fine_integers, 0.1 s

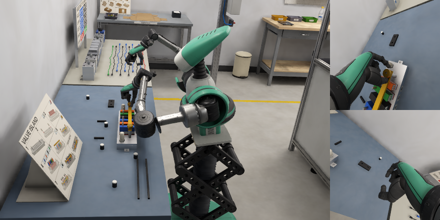R 380 -419 224, 0 2 -100, 100 0 0, 16, tips 17 25 106, 17 68 108, 7 44 74, -10 40 66, -21 39 59. L 403 -127 111, 0 0 -100, -76 65 0, 13, tips 3 -26 125, 29 -64 126, 7 -44 70, -10 -42 62, -21 -41 57. Base. Camera 421 1564 897, -11 -89 -44, -99 9 7
37959,-41863,22423,-22177,-22124,-214,1578,1725,2515,10627,1735,6818,10785,664,4368,7360,-974,4000,6619,-2148,3944,5933,40327,-12740,11067,-13173,28462,16,1258,264,-2649,12515,2860,-6398,12612,668,-4416,7026,-1012,-4200,6222,-2101,-4055,5664,0,0,0

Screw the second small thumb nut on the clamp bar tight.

37945,-41843,22437,-22180,-22127,-216,1591,1720,2524,10619,1733,6822,10781,665,4366,7325,-980,3987,6552,-2101,3948,5941,40295,-12757,11086,-13163,28466,13,1975,1685,-2192,12461,1481,-6746,12616,661,-4425,6962,-1016,-4195,6213,-2092,-4062,5631,-11,4,-2
